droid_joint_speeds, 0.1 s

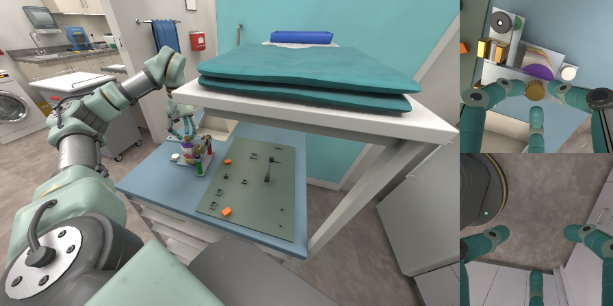R joints 84 103 -78 139 -122 115 -90, 233 -440 57, 0 0 -100, -3 -100 0, 70, tips 0 -43 147, 38 22 147, -37 21 147. L joints 97 74 -76 99 -141 143 129, 416 473 150, 0 0 -100, -94 35 0, 30, tips 0 23 147, 20 -11 147, -20 -12 146. Torso joints 309. Base. Head 34 40. Camera 93 48 483, 63 43 -65, 56 -83 0

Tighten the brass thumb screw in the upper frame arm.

[0.00, 0.00, 0.00, 0.00, 0.00, 0.00, 0.00, 0.50, 0.000, 0.000, 0.000, 0.000, 0.000, 0.000, 0.000, 0.000, 0.000, -0.04, 0.01, 0.04, 0.02, 0.02, -0.04, 0.11, 0.79, 0.000, 0.000, 0.000, 0.000, 0.000, 0.000, 0.000, 0.000, 0.000, 0.000, 0.000, 0.000, 0.00, 0.00, 0.00]
